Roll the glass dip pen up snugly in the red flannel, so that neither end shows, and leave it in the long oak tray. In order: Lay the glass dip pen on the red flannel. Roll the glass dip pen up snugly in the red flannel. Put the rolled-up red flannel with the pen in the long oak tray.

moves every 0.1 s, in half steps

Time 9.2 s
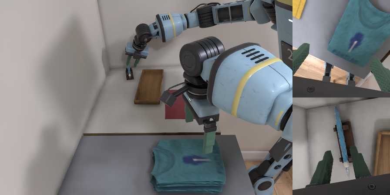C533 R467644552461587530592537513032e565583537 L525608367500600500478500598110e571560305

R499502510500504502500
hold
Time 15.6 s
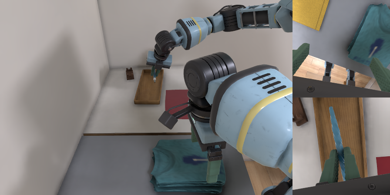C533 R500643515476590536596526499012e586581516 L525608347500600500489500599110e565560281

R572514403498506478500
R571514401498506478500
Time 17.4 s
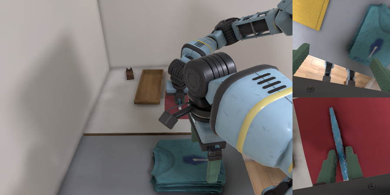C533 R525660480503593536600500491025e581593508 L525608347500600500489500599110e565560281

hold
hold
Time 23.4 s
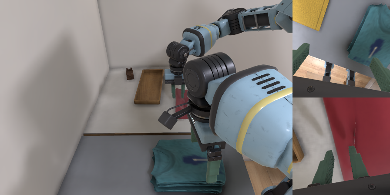C533 R523653480500600500600500492028e590585516 L524608347500600500489500599110e564560281

hold
R502516500
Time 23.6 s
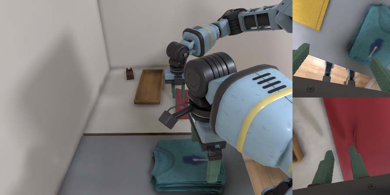C533 R523653480500600500600500492028e590585516 L525608347500600500489500599110e565560281

R502530500
R502534500
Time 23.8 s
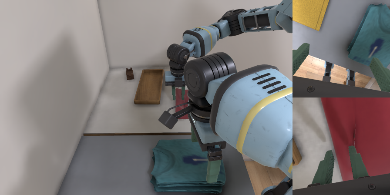C533 R524656480500600500600500492028e590586516 L525608347500600500489500599110e565560281

R500526502
R500518500
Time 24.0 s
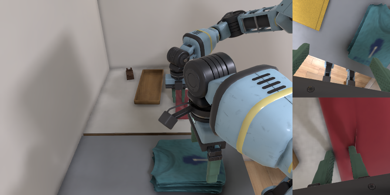C533 R524660480500600500600500492028e590588516 L525608347500600500489500599110e565560281

R500510500
hold
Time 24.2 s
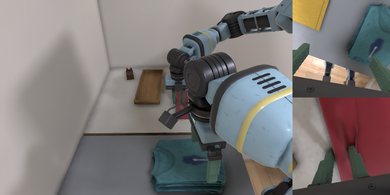C533 R524661480500600500600500492028e590588515 L525608347500600500489500599110e565560281

hold
R500500500500500500495
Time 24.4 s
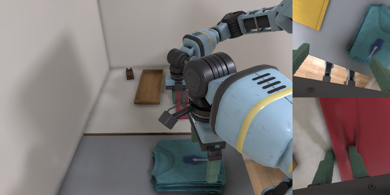C533 R524661480500600500600500492028e590588515 L525608347500600500489500599110e564560281

hold
R500500500500500500495
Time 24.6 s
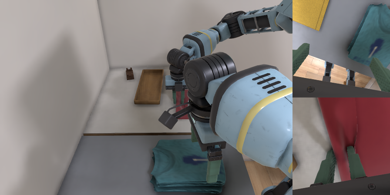C533 R524661480500600500600500492022e590588515 L525608347500600500489500599110e564560281

R500500500500500500495
hold
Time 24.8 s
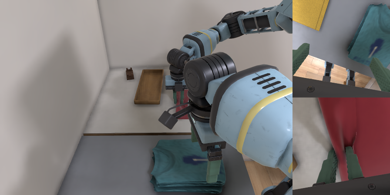C533 R524661480500600500600500492018e590588515 L525608347500600500489500599110e564560281

R500500500500500500495
hold
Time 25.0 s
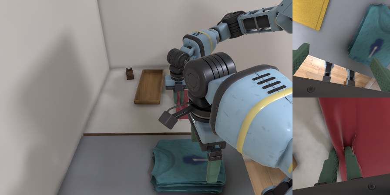C533 R524661480500600500600500492015e590588515 L525608347500600500489500599110e564560281

R500500500500500500495
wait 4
R500494500501500516500
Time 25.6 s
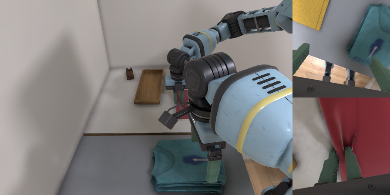C533 R524661480500600500600500492015e590588515 L525608347500600500489500599110e565560281

R502486500502500532500
R506480502503500538500
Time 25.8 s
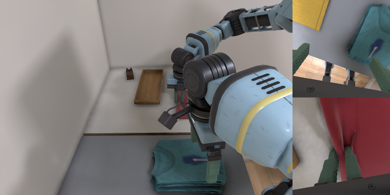C533 R524659480488599501599512492015e594585518 L524608347500600500489500599110e564560281

R508480499503500540500
R512484499503500540500
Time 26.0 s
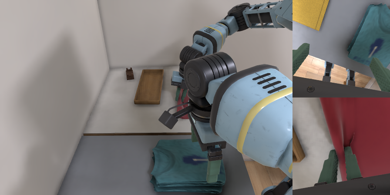C533 R525657480474596503596526492015e598581521 L525608347500600500489500599110e565560281

R516490499502500536500
R518496497502500530500
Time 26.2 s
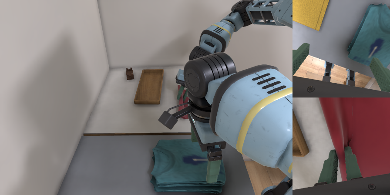C533 R526656480461592504592539493015e603577524 L525608347500600500489500599110e564560281

R518500497502500522500
R518506499498500502500
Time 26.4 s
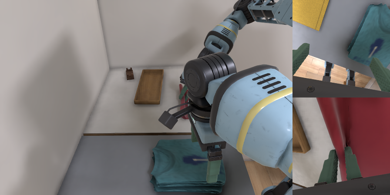C533 R528656479453588504588547493015e605575525 L525608347500600500489500599110e564560281

R516510501499500480500
R512512499498500466500
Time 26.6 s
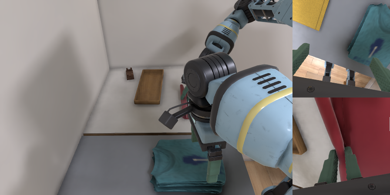C533 R530657479456590504589545493015e605575525 L525608347500600500489500599110e564560281

R508514499497500462500
R506514498497500462500
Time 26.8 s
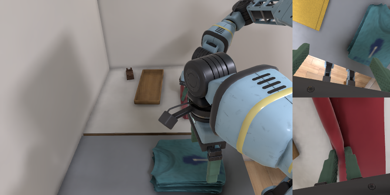C533 R531659479471596502595529492015e602578523 L525608347500600500489500599110e564560281

R502510500497500462500
R500506500498500464500
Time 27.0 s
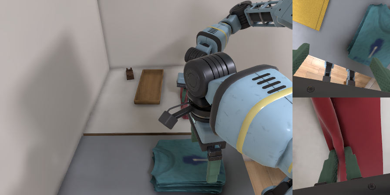C533 R531660479485599501599515492015e599581521 L525608347500600500489500599110e565560281

R500504500498500468514
R502502498499500482500
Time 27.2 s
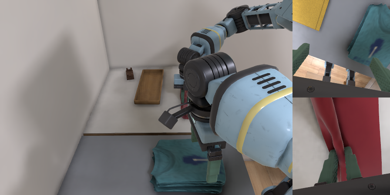C533 R531660479497600500600503491016e595585519 L525608347500600500489500599110e565560281

R500500500500500494500
hold
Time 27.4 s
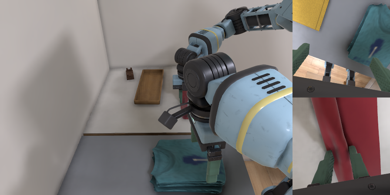C533 R531660479500600500600500492029e594585519 L524608347500600500489500599110e564560281

R500498500
R500488500500500500497
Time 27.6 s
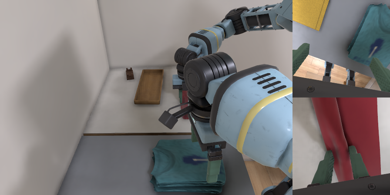C533 R531660479500600500600500492029e594585518 L525608347500600500489500599110e565560281

R500474500
R500470500500500500503
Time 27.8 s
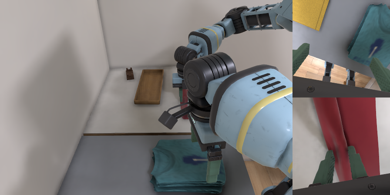C533 R531657479500600500600500491026e595584519 L525608347500600500489500599110e565560281

R500474500
R500484500
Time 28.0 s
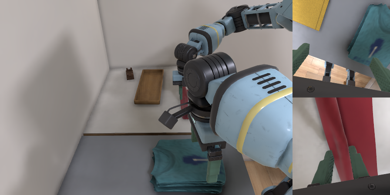C533 R532655479500600500600500492029e595583519 L525608347500600500489500599110e565560281

hold
hold
hold
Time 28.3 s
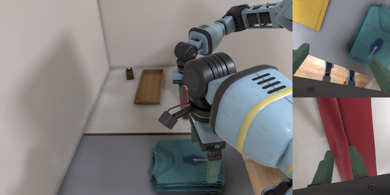C533 R532654479500600500600500492029e595583520 L525608347500600500489500599110e565560281

hold
hold
R498500500500474500508
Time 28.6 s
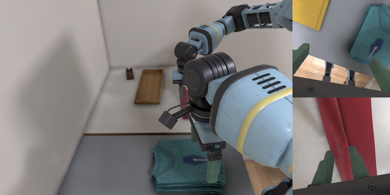C533 R532654479500600500600500494029e595583520 L525608347500600500489500599110e565560281

R494498500500448500500
R492498501500428500500
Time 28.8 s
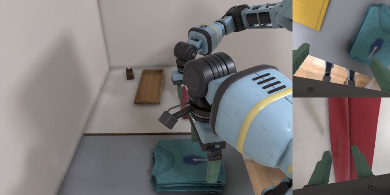C533 R531653479500600500599500517037e594583519 L525608347500600500489500599110e565560281

R490500501500418502500
R490500501498410502500
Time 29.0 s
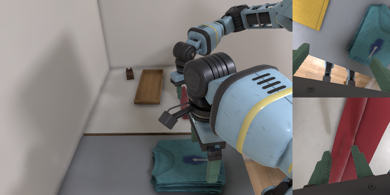C533 R530654479500600500588500547037e594583519 L525608347500600500489500599110e565560281

R490500501500410500500
R492500501500418500500
